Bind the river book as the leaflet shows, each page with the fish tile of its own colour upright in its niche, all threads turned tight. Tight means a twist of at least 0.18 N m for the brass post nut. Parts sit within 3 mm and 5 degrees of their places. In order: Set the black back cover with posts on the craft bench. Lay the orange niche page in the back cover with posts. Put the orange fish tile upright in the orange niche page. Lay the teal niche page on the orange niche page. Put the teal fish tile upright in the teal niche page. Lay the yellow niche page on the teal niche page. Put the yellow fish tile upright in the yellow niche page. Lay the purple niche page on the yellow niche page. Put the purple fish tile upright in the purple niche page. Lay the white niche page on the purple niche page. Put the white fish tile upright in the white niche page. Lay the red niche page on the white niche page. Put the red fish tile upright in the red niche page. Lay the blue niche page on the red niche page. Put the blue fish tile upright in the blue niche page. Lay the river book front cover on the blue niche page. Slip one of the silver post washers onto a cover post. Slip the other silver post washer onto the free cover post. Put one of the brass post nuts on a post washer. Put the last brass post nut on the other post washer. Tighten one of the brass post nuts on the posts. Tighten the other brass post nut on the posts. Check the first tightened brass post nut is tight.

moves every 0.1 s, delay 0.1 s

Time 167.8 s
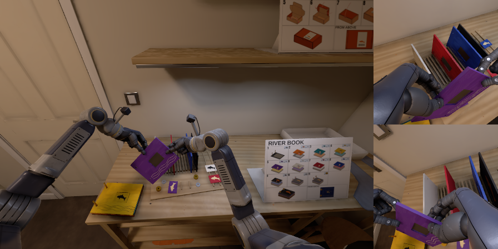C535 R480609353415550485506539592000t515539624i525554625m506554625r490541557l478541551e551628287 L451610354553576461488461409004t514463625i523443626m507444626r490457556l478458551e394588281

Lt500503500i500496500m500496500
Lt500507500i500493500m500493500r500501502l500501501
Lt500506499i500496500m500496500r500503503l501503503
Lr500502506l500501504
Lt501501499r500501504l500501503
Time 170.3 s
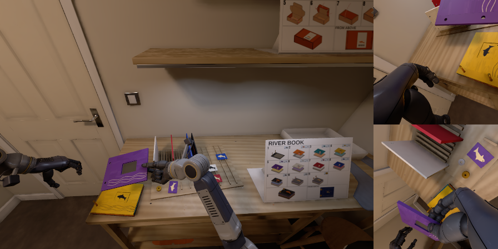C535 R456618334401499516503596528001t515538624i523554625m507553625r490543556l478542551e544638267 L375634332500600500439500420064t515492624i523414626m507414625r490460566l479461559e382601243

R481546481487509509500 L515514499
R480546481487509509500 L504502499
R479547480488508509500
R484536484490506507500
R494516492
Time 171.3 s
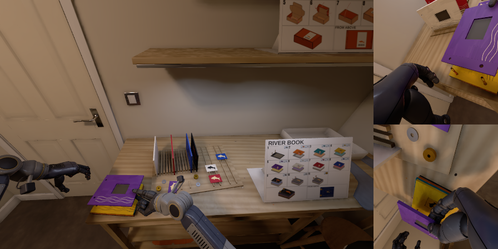C535 R445642324406489533490599505001t515538624i523554625m507553625r490543556l478542551e548641253 L378638332500600500439500421064t515492624i523414626m507414625r490460566l479461559e383603242

hold
hold
hold
R496502500
R491505501501499500500
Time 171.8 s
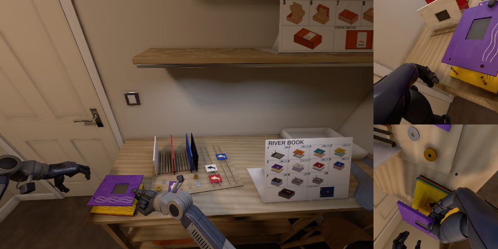C535 R444643325406489533490599505001t515538624i523554625m507553625r490543556l478542551e548641254 L378638332500600500439500421064t515492624i523414626m507414625r490460566l479461559e383603242

R491506501
R495507500500499501500
R498504500
hold
R501499499
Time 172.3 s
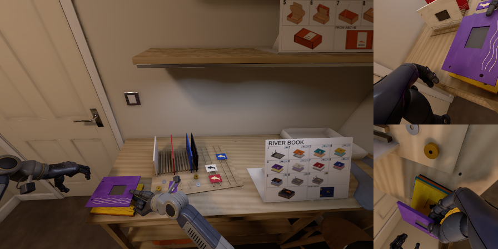C535 R441645325406489532490599506001t515538624i523554625m507553625r490543556l478542551e547640255 L378638332500600500439500421064t515492624i523414626m507414625r490460566l479461559e383603242

hold
hold
hold
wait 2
R501500498
hold
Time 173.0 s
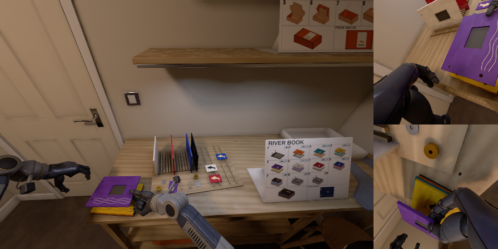C535 R441646325406489532490599505001t515538624i523554625m507553625r490543556l478542551e547640255 L378638332500600500439500421064t515492624i523414626m507414625r490460566l479461559e383603242

R501499499
hold
hold
R502500499500501500500
R502501499
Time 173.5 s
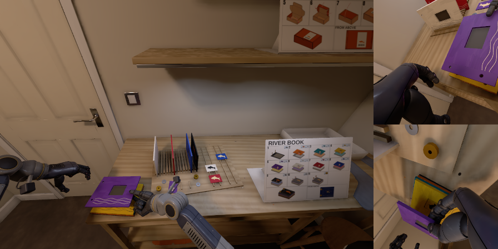C535 R441646325406489532490599505001t515538624i523554625m507553625r490543556l478542551e547640255 L378638332500600500439500421064t515492624i523414626m507414625r490460566l479461559e383603242

R501504499
R501506499
R501506499
R501504500
hold
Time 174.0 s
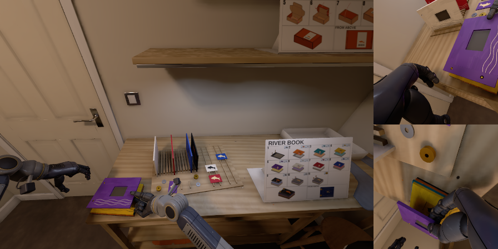C535 R441649325406489532491599505001t515538624i523554625m507553625r490543556l478542551e547640255 L378638332500600500439500421064t515492624i523414626m507414625r490460566l479461559e383603242

hold
hold
L513500498500493501500
L525502496501485502500
L530501496502483503500
L529501496501483503500
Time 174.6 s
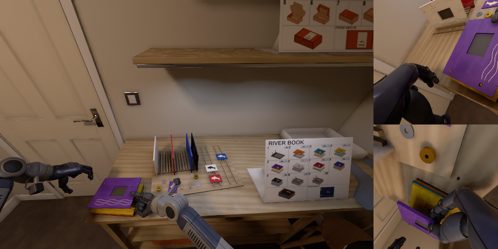C535 R441649325406489532491599505001t515538624i523554625m507553625r490543556l478542551e547640254 L385639331498600500451499413064t515492624i523414626m507414625r490460566l479461559e386609236

L529502497501483503500e509512488
L529503497501483503500
L529505497501483503500
L528509497501483503500
L525513497501485502500
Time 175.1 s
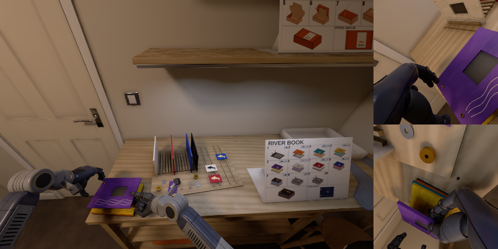C535 R441649325406489532491599505001t515538624i523554625m507553625r490543556l478542551e547640255 L400641330492600501482499402064t515492624i523414626m507414625r490460566l479461559e393618232

R501500499 L520517498501489502500
R500502498502500498500 L511517499501494501500
R500504498503500494500t502520492i499492497m499491496 L504514499
R500502499501500489500t500507498i500497499m499497499 L501508498
R500500499500500487500t500499500i500501500m500501500 L501503499
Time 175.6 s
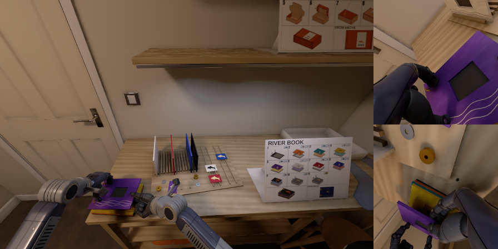C535 R441651325405495532497600508001t515538624i523554625m507554625r490543556l478542551e545640256 L406650330490599501496500400064t515492624i523414626m507414625r490460566l479461559e399624230

R500499499500500486500t500498500i500502500m500502500 L501504499
R501499500500500486500t500497500i500503500m500503500 L501508499
R501499500499500485500t500496500i500504500m500504500e489494519 L501510499e501501498
R501500499499500485500t500495500i500507500m500506500r500498504l500498504 L501509499
R501500500499500485500i500506500m500505500r500499504l500499503
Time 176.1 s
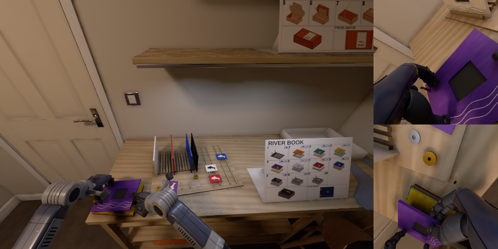C535 R440652325408521532525597507010t515533625i524559626m507558625r490543556l478542551e539638265 L406654330490599501496501400064t515492624i523414626m507414625r490460566l479461559e401625229

R501500499499500486500i500504499m500504500r500498507l501498506 L500502499
R506504499500500488500m499502500l501499503 Li500501500
R512508499500500491500r500500504l500500502
R513510499500500495500t500501500i500499500m500499500r500500502l500500502
R512509498i500498500r500500502l501499502 L502497499
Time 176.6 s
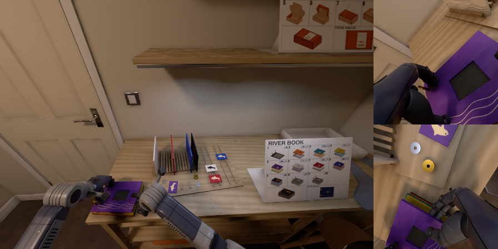C535 R444655325414541532545589506019t515530625i524565625m506563625r490541564l478540556e536636268 L406655330490599501496500400064t515492624i523414626m507414625r490460566l479461559e401625229

R516505498i500498500l501499503 L501486499
R520497499i500498500r500500502 L501475499
R520481498500500504500 L501470499
R518470498500500507500 L501471499
R511478499500500505500 L501482499
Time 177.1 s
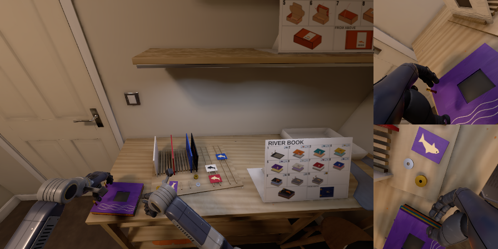C535 R453652325413538532542590506016t515531625i524563625m507562625r490541566l479539559e542638263 L406645330490599501496501400063t515492624i523414626m507414625r490460566l479461559e396621232

R504492500 L501494499
hold
hold
R502476500503497500500t500496500i500504500m500504500 L496499500499503500500
R504454501505493499500t500487500i500512500m500512500 L490498500499506499500
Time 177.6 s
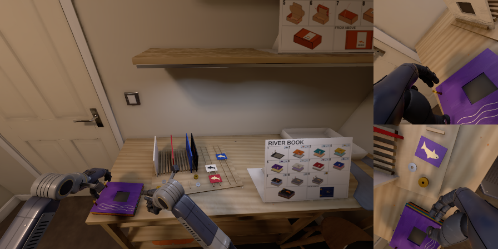C535 R454647325412536531540591507016t515531625i524563625m507563625r490541566l479539560e541638264 L406642330490599501495500400063t515492624i523414626m507414625r490460566l479461559e395620233

R506452503507489498500t500485500i500514500m500515500 L488497500500508499500
R507459504509486497500i500511500 L488497500500508499500
R507469504510485497500 L488497500500508499500e491490499
R507478504510484497500 L488498500500508499500e491490500
R507485505511484497500 L488498500500508499500
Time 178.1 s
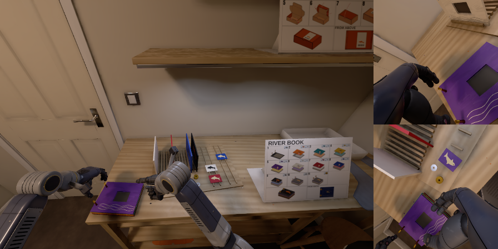C535 R457625326408536516539587530046t515516625i524577625m507578625r490541566l479539560e538634274 L399641330492600501480499402063t515492624i523414626m507414625r490460566l479461559e391615232

R507488505511485497500 L488497501500508498500
R507491504510485497500 L488497501499507498500
R507493504510485497500 L488497500499507499500
R507495505510484497500 L489498500500508499500
R507496505510484498500 L488498500500508499500
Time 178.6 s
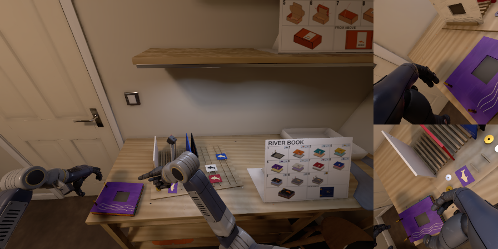C535 R460620328409541496531576557047t515516625i524578625m507578625r490541566l479539560e540633277 L392640331495600501466499406063t515492624i523414626m507414625r490460566l479461559e388612234

R507498505511485498500e509498506 L488497500500508499500
R507499504511485497500 L488497500500508499500
R507498504510485497500 L488497500499507499500
R506498504510485497500 L489498500499507499500
R506499504510485497500 L488498501500508499500e494489508
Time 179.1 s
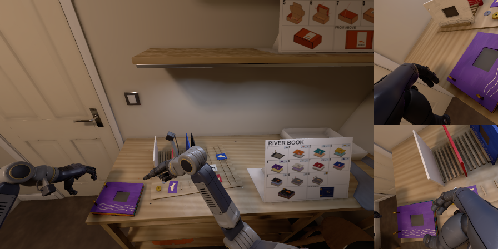C535 R464619331415548478514561578047t515516625i524578625m507578625r490541566l479539560e544632280 L385639331498600500452499412063t515492624i523414626m507414625r490460566l479461559e385608237

R506499504510484497500 L488498501500508499500
R507498504510484497500 L488497500500508499500
R507498504511485497500 L490497500499507499500
R506499503511485497500 L494497500500504499500
R506498503510485497500
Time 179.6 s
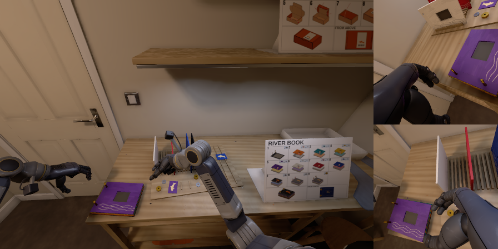C535 R467620333427559465492544589047t515516625i524578625m507578625r490541566l479539560e547630284 L378638332500600500440500420063t515492624i523414626m507414625r490460566l479461559e382603241

R506498503510485497500
R506499503510485497500
R506499503510485497500
R506498504510484497500
R506499504510484497500
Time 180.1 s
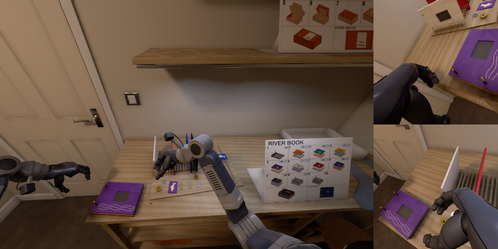C535 R470620335443570458468528590047t515516625i524578625m507578625r490541566l479539560e549627289 L378638332500600500440500420063t515492624i523414626m507414625r490460566l479461559e382603241

R506501503510485497500
R506503502511485498500
R506506502511485498500 L501499499
R506509502510485497500
R506510503510485497500
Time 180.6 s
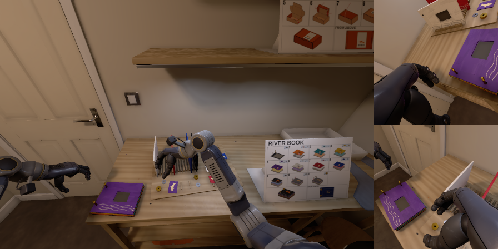C535 R474622337459581458443513581047t515516625i524578625m507578625r490541566l479539560e551626291 L378638332500600500440500420063t515492624i523414626m507414625r490460566l479461559e382603241

R506512503510485497500
R506513502510484497500
R506514502510484497500
R506514502511485497500
R506515501511485497500
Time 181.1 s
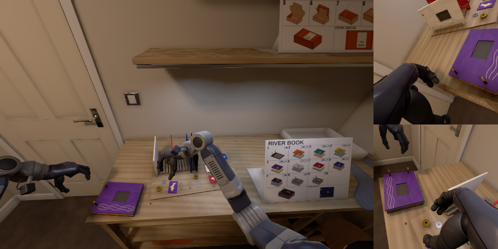C535 R477630339476591465422503562047t515516625i524578625m507578625r490541566l479539560e553625292 L378638332500600500440500420063t515492624i523414626m507414625r490460566l479461559e382603241

R506516501510485497500
R506517502510485497500
R506517502510485497500
R506517501510485497500
R506517501510484497500
